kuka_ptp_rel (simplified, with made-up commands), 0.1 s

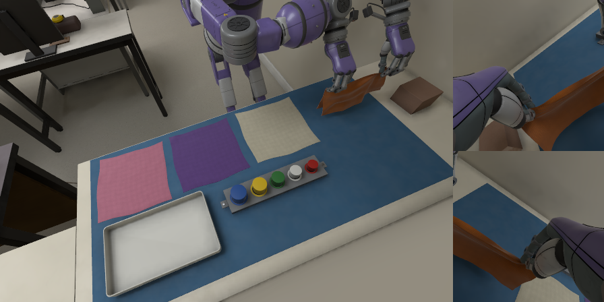R joints 114 0 -89 97 -130 97 -83, 476 137 163, -1 0 -100, 100 -5 -1, 0, tips 13 53 119, 22 55 125, 4 59 124, -13 55 122. L joints 89 81 -61 122 62 -63 43, 484 316 163, 0 0 -100, -100 4 0, 0, tips 16 -47 122, 20 -60 126, 4 -60 123, -13 -56 122. Torso joints 411. Base. Camera 892 -359 674, -53 12 -84, 35 93 -9

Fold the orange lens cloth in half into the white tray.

; hold
